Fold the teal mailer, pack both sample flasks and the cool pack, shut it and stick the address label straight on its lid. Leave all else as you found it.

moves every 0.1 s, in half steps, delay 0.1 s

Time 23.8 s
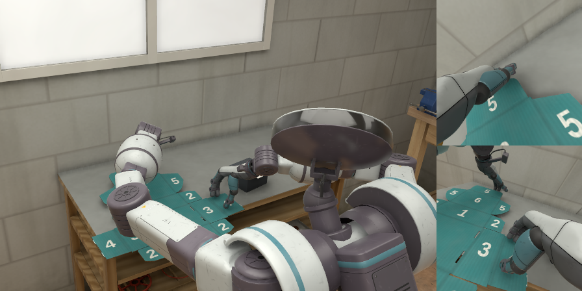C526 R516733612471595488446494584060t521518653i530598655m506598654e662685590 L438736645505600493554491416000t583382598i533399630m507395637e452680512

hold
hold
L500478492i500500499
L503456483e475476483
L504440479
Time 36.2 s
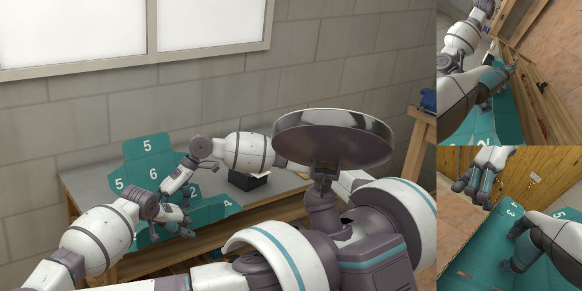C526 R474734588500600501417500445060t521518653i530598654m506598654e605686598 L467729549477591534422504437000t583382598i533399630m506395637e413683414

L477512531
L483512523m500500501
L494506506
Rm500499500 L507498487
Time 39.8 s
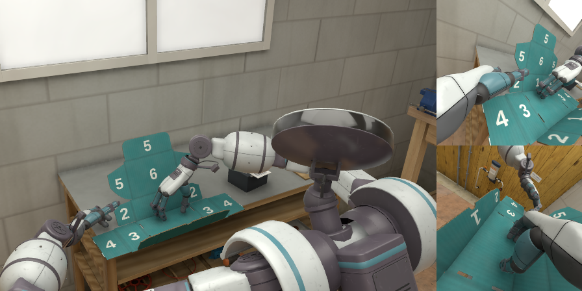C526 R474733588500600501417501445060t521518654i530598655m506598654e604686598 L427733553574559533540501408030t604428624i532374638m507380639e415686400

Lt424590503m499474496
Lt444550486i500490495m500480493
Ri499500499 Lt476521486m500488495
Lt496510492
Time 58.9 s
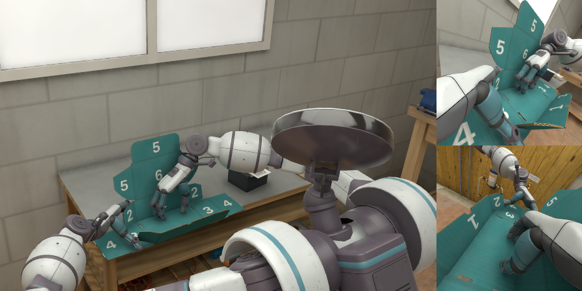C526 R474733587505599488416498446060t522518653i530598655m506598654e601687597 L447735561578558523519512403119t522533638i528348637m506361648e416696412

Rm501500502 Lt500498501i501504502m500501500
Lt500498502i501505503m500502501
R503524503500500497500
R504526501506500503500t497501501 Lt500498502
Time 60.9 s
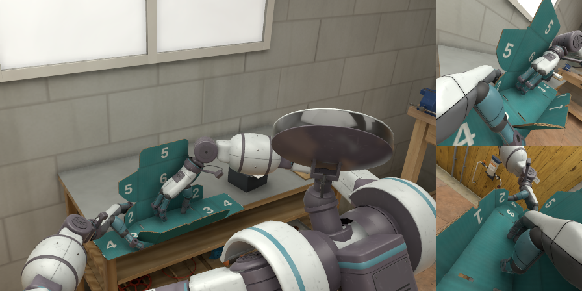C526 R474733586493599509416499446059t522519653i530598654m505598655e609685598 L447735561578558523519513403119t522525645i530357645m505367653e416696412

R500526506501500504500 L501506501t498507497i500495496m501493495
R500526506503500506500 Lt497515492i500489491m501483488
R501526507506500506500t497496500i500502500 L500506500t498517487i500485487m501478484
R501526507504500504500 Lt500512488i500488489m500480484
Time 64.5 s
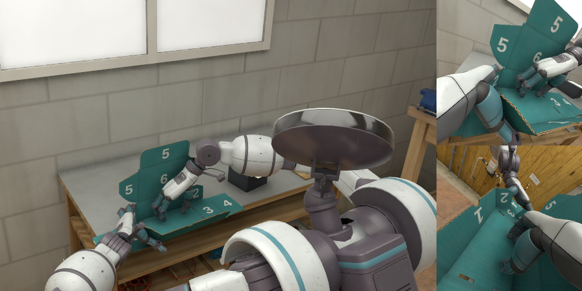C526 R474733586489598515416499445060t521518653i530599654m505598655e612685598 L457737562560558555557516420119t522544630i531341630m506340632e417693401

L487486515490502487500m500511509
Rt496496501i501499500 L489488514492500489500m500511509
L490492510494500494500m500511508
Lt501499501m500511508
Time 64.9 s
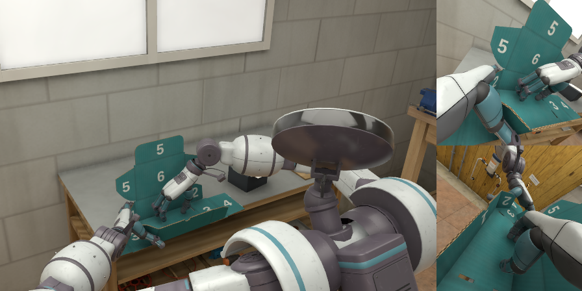C526 R474733586489598514416498445060t521517653i530598655m505598655e612685598 L455734564565556551557508419119t520545629i530341630m506352643e414686405

Rt497497500 L499502504t501498502i500501501m500499499
L499502504497500500500t501496503i500503502m500497497
L497500506496500499500t501494505i500505504m500499498
L494498506493498499500t501495503i500503503
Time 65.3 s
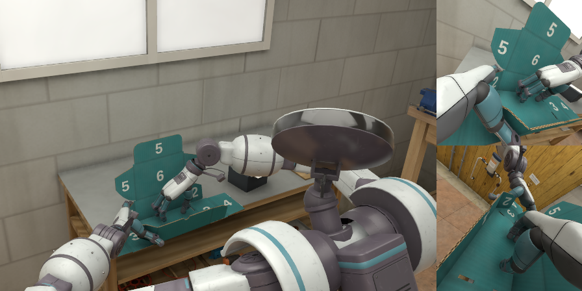C526 R474733586489598515416499445060t521517654i530598654m505598655e612685598 L455733564565556551557507418119t520544630i530341631m506356646e414685405

L493498507493498499500
L493498507493498499500t502496503i500502502m500503502
Rt498497500 Lt502496503
Ri499500500
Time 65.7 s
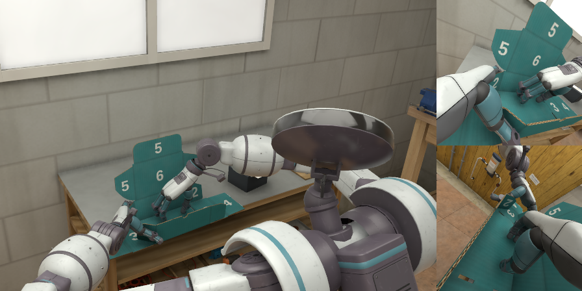C526 R474733586489598515416499445060t521517654i530598654m505598655e612685598 L454732565565557549558504419119t520540633i529344634m506358647e414684406

Lt502496503i500502502m500502501
Rt498498500
hold
Lt501498501
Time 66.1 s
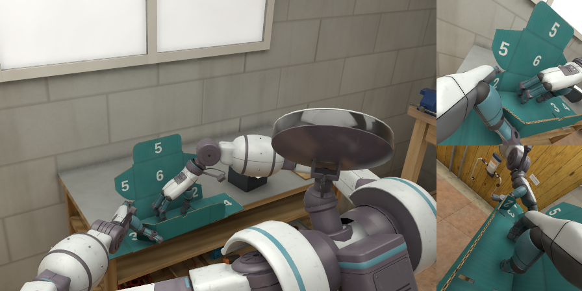C526 R474733586489598515416499445060t521517653i529598654m505598655e612685598 L454732565565558549558503419119t520538635i529347636m506360648e414683406

hold
Rt499498500 L500504503
Ri501500500 L500504500t502497502i500501501m500502501
Ri501500501 L501506499499502501500
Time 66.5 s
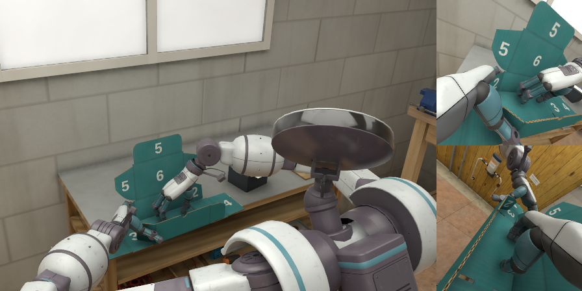C526 R474733586489598515416499445060t521517653i529598654m505598655e612685598 L454732565565558549558503419119t519537635i529347636m506360648e414683406

L501506496t502498501m500503501
Rt499499501 Lt501498501m500504501
Li500501501m500506502
Lt500498502i500503502
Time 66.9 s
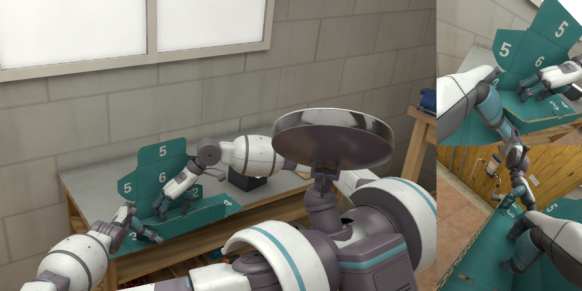C526 R475733586488598514416498445060t521518653i530598655m505598655e612685598 L454732563565558548557504418119t521536636i529348637m506359648e414683405

Lt500497502
Lt500497503i500503502m499506502
Lt500497503i500503502m499507502
Rt499498500i500500499 L500506503t500497503
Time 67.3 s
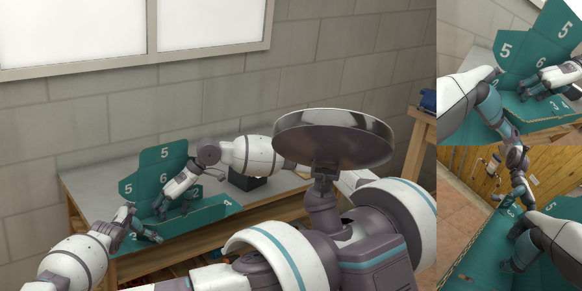C526 R475733586488598514416498445060t521518654i530598655m505598655e612685598 L454732563565558548557504418119t521534638i529351640m506360649e414683405

Lt500497502i500503501m500508502
Lt499497502i500503501m500508502
Lt499497502i500503501m500509502
Li500503501
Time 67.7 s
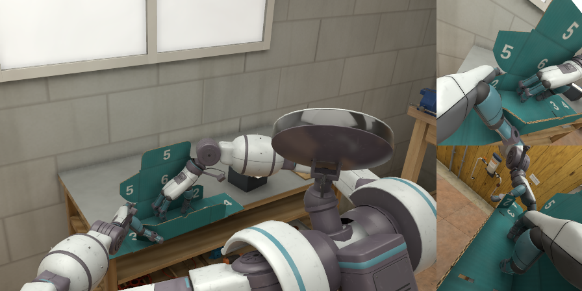C526 R474733586489598515416499445060t521518653i530598654m505598655e612685598 L454732563565558549557504418119t521530642i529355641m507362650e414683405

Lt499496502i500504503m499511503
Lt500494503i500505503m499512504
Lt500493503i500506503m499513504
Rt500499500 L501506501t501492503i500506503m500515504
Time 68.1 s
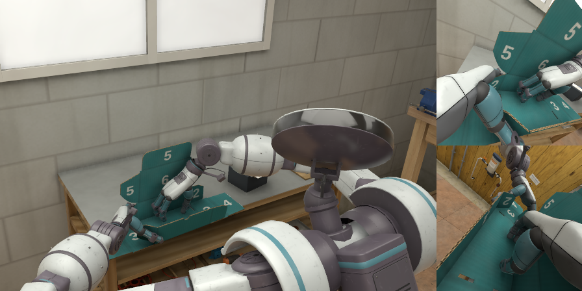C526 R474733586489598515416499445060t521518653i530598654m505598655e612685598 L454732564565558549557504418119t520526644i529360644m506363651e414683405

Ri499499501 Lt500492503i500506504m500517504
Lt500492503i501506504m500518504
Lt500492503i501507504m500519504
Lt499491503i500508504m499519504
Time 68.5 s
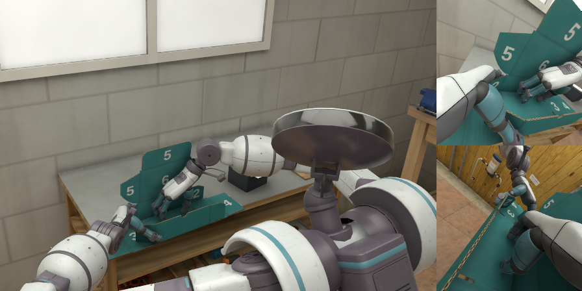C526 R474733586488598515417498445060t521517653i530598655m505598655e612685598 L453732564565558549558505418119t520519647i529365648m507366653e414683405

Lt499490503i500509503m499520503
R504512504 Li500510503m499521502
R511478494 Lt499489502i500511503
R517440489 Lm499522502
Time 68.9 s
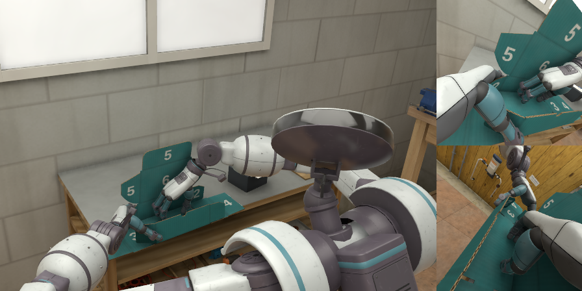C526 R475733586488598514417498445061t520517653i529598655m505598655e612685598 L453732563565558549558505418119t521518648i530367649m507367654e414683405

R516404487t501501500e511452509 Lt497488502i500509502
R513398493i501500499e507442510 Lt496487502i500509502
R510398501 L504512501497502497500t496487502m499521502
R506404514 Lt496486502i500509502m499522502
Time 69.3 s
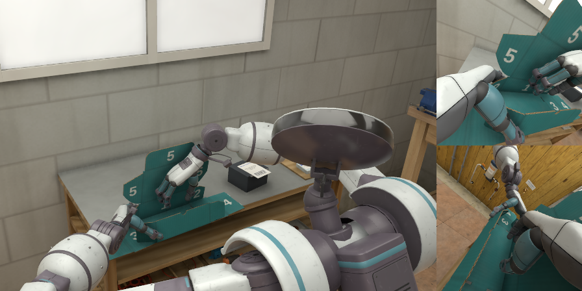C526 R478715584487598514416497445060t521517653i530597655m505598655e615678600 L454731564565558549558505418119t523516649i530370650m507368654e414683404

R494410531i500501500
R481430552
R467458575e460474500 Lt495488502
R478486572 Lm499522503
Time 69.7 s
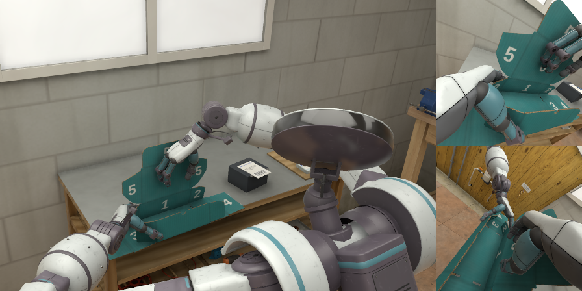C526 R477699591487598514417497445060t521518653i530598654m506598655e613670601 L453731564565558549557505418119t523515649i530371650m507368654e414683404

R522504531 Lt495489502i500509503
R567512488m500499499
R589514468 Lt495489501i500508502m498521502
R577514469m500498499e579506498 Lt495490501i500506501m498516502
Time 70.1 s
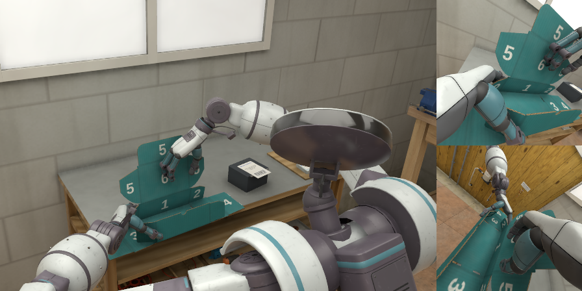C526 R483699595487598514417497445060t521518653i530598654m506599654e615670601 L453731564565558550558505418119t523517649i531372651m508370655e414683404

R543512483e544496499 Lt495493501i500503501m498514502
Rm500500501e514496500 Lt496498500i500499500m498511502e499494507
R499504499 Lt496502498i500494498m498508501
Lt496498499i499499499m498515501
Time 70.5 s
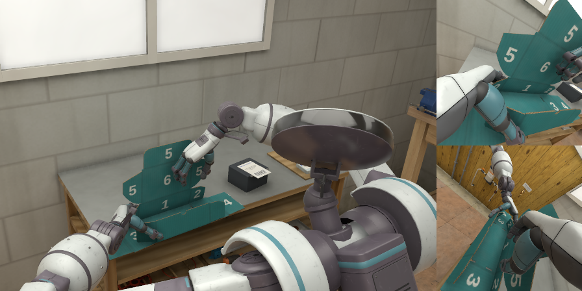C526 R490700592487598514417497445060t521518653i530598654m506598654e626670601 L453731564565558550558505418119t523517649i531370650m508369655e414683404

Lt495492501i499505501m498517501
Lt496485504i499512503m499520502
R507502504497504500500t500503500i500497500m500497499 Lt496487503i500509503m499515502
R528504514490514501500t500506500i500494500m500493499 Lt496493501i500503501m499512502
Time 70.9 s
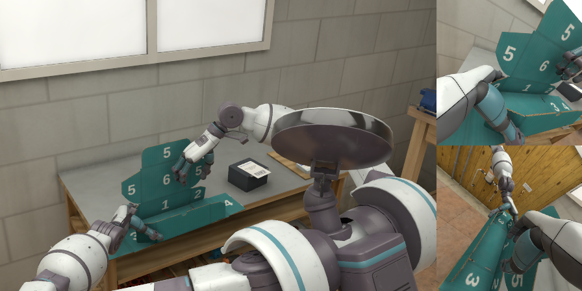C526 R490700591488598514416497445060t521518653i530598654m506598655e626670600 L454731564565558549557505418119t522518648i530371650m507369654e414682405

R549508527480526503500t500509500i500491500m500490500 Lt497497500i500498500m498510502
R559508531472538505500t500511500i500490500m500490500 Lt497500499i500495499m498509502
R561510530466544505500t500503500i500499500m500501500e591516484 L501512501t497501499i499495498m498508501
R559508529463548505500t500498500i500501500m500499500e595512479 L497510500497504497500t498501499i500496498
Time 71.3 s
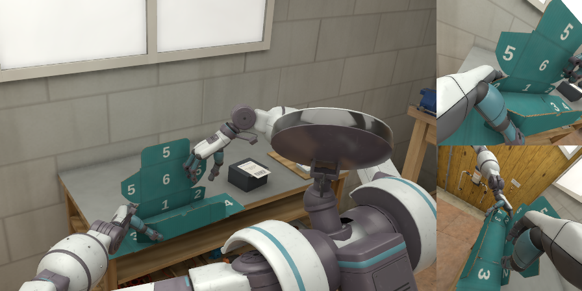C526 R500701596487599502407488464040t522527653i530588654m506587654e637673599 L454732564565558549557505418119t522520647i531367650m507368654e414682405

R559512526462548507500t500499500i500498500m500498500e596510475 L492508500497506497500t498500500i500497499m499507501
R561516524463548508500t500504500 L487506501497508500500t499500500i500497499
R559524520463548505500t500504500i500498500m500501500 L490504501497506500500i499497499
R556530514463548505500t500501500m500499500
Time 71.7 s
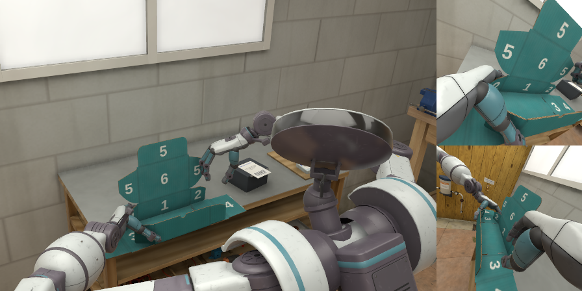C526 R512704600479596482402479502038t522528653i530587654m506586654e656675594 L452732564567558546554504416119t522523646i530363648m507368654e413680406

R552540505463548505500t500502500i500499500
R545546497465548507500t500503500i500498500 Lt498500500
R538552490465548507500t500501500i500500501
R530556485463548508500i500499500 Li500499500m499506501
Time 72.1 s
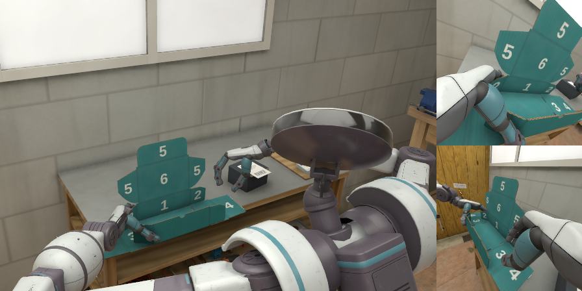C526 R521711600466588467410480539035t522531653i530586654m506586654e673677587 L452732564567558546554504416119t522523646i529362647m507368654e413679406

R521560479462550507500e551504469
R513562476463550505500
R507558473466546505500
R502558470472538505500t500501500
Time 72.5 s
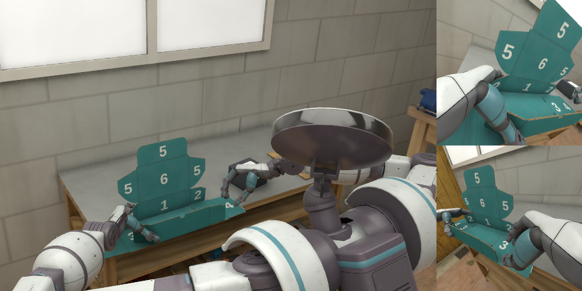C526 R525722595450577460430491571035t522530653i530585654m506586654e683679581 L452732564567558546554504416119t522524646i529361647m507368654e413679406

R497548475479526504500
R496528484490514501500
hold
hold
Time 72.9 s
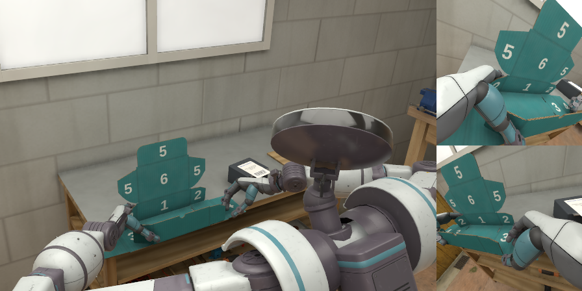C526 R524730591441571460443498582034t522531653i530585654m506586654e685684578 L452732564567558546554504416119t522524646i529361647m507368654e413679406

hold
R485500490
R465502479
R454502470
R455500477500502500500
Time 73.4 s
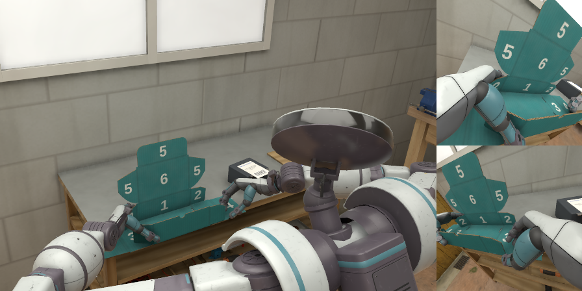C526 R521730589442571460442498582034t522531653i530585654m506586654e683686579 L452732564567558546554504416119t522524646i529361647m507368654e413679406

R459500510500506500500e460514520 L500504500
R462500544500508500500
R460500554500514500500
R457500539500518500500
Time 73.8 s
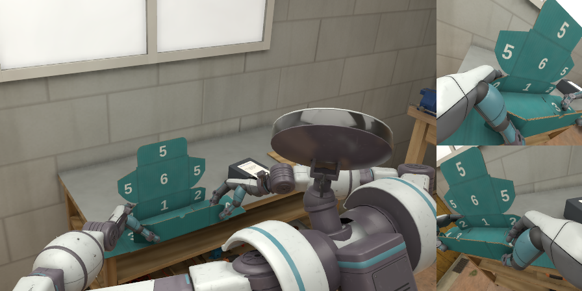C526 R513730590440571462445499583035t522530653i530585654m506586654e675690583 L452732564567558546554504416119t522524646i529361647m507368654e413679406

R452502520500524500500
R450500507500528500500
R451500493501526501500
R460502488501520501500
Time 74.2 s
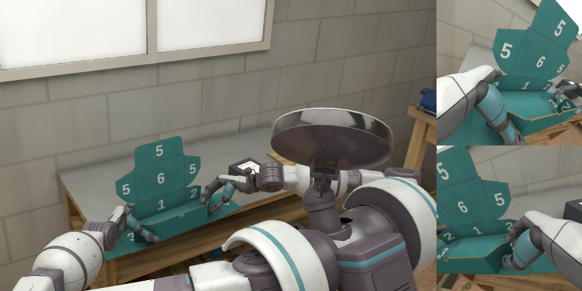C526 R504730596436571471458499591035t520530653i530585654m506586654e665697586 L451733564567558546554504416119t521524646i529361647m506368654e413679406

R496502504500500500500t503502500
R534502526500480500500t503501500e542456497
R561498541500466500500e566426496
R565498543500462500500e562426495 Le499494504
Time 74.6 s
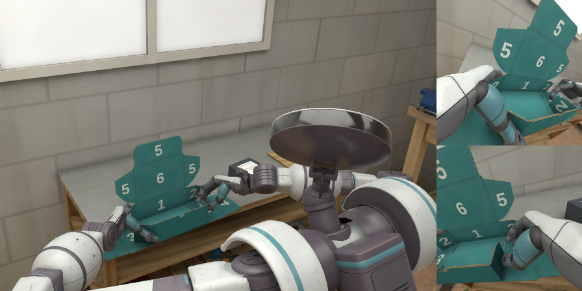C526 R502730597435571472459499591034t522531653i530585654m506585654e663698586 L451733564567558546554503416119t521524646i529361647m506368654e413679406

R552498547500466500500t499500500e542436497
R541498550501468501500
R522498554499470501500t499499500
R504498561499470501500e474508511
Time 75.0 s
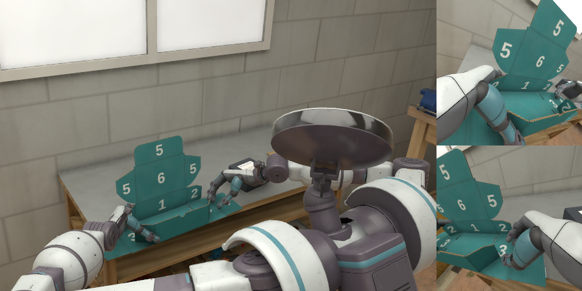C526 R513730605444571458438499579034t522531653i530585654m506585654e672685586 L452733564568558545554503416119t521525646i529361647m506369654e413678407

R484498564500468500500e448540515
R473502566500464500500
R462500552500468500500
R443500505501480501500
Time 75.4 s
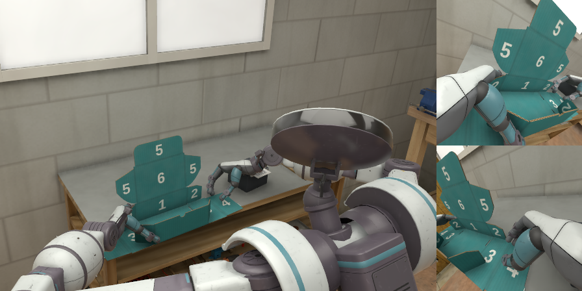C526 R512730617455571446422499563035t521530653i530585654m506585654e663690589 L452733564568558545554503416119t521525646i529361647m507369654e413678406

R442500459501492501500
R481498432e506494500
R523498427500498500500e544484490
R539500420500496500500e555484485
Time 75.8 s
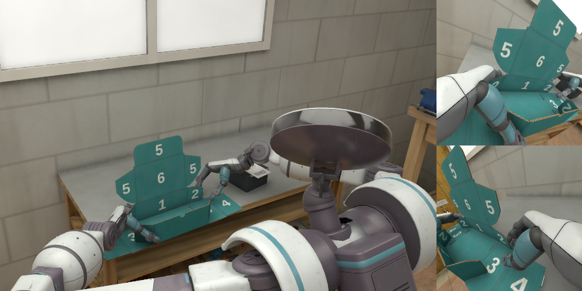C526 R503730613460571442417499555035t521530653i530585654m506585654e654693591 L451733564568558545554503416119t521525646i529361647m507369654e413678406

R526502421500500500500
R503500446500514500500
R490502470499528499500
R483500480499536499500i501499500
